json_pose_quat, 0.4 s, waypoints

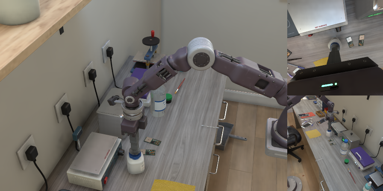R 610 67 119, 0 0 -100, 0 -100 0, 0. Camera 305 865 984, 25 -76 -60, -95 -30 -3
{"arm": {"position": [0.610, 0.067, 0.119], "rotation": [0.002, -1.000, 0.000, 0.001], "gripper": 0.000}}

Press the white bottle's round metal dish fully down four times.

{"arm": {"position": [0.609, 0.068, 0.095], "rotation": [0.002, -1.000, 0.001, 0.000]}}
